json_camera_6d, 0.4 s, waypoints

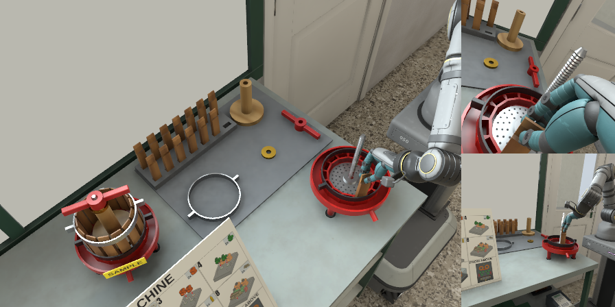R 323 53 995, -25 59 76, -18 -80 57, 2, tips 13 29 104, 20 44 106, 5 44 106. Base. Camera 1024, -6 -59 -80
{"arm": {"position": [0.323, 0.053, 0.995], "rotation": [-0.951, -0.008, -0.309, -0.177, -0.804, 0.567], "gripper": 0.002, "thumb": [0.013, 0.029, 0.104], "index": [0.020, 0.044, 0.106], "middle": [0.005, 0.044, 0.106]}, "base": [0.000, 0.000, 0.000]}

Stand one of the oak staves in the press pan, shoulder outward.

{"arm": {"position": [0.323, 0.054, 0.998], "rotation": [-0.951, -0.008, -0.309, -0.177, -0.804, 0.567], "gripper": 0.009, "thumb": [0.013, 0.026, 0.105], "index": [0.020, 0.048, 0.106], "middle": [0.006, 0.048, 0.106]}, "base": [0.000, 0.000, 0.000]}
